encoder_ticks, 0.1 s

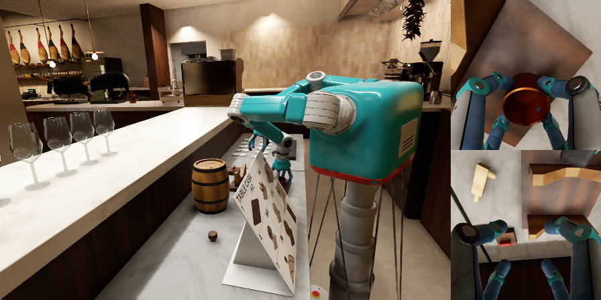R joints 100 25 -101 81 95 -54 4, 517 -1 174, 22 14 -96, 29 93 21, 61, tips 0 -37 123, 37 0 123, 0 37 123, -37 0 123. L joints 90 21 -109 105 -111 52 36, 357 17 45, 13 -11 -99, 25 -96 14, 41, tips 0 27 122, 27 0 122, 0 -27 122, -27 0 122. Torso joints 501. Base. Camera -328 997 555, 71 -65 -28, -68 -73 -4
3185,2329,904,2964,3133,1428,2095,61,0,-37,123,37,0,123,0,37,123,-37,0,123,3070,2292,813,3241,784,2635,2453,41,0,27,122,27,0,122,0,-27,122,-27,0,122,501,0,0,2048

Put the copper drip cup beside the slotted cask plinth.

3185,2329,904,2964,3133,1429,2094,60,0,-37,123,37,0,123,0,37,123,-37,0,123,3069,2284,812,3219,831,2639,2415,26,0,-1,107,-12,0,96,0,12,97,12,0,97,501,0,0,2048
